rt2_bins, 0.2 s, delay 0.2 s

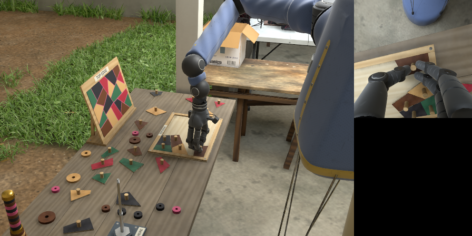R 510 -326 37, -1 -1 -100, 39 92 -1, 8, tips 0 -16 176, 15 15 178, -15 14 178. Base. Camera 358 1130 966, 15 -87 -48, -99 -17 0

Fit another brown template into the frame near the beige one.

0 128 128 128 128 128 128 227 128 126 128 128 130 128 128 129 128 128 128 128
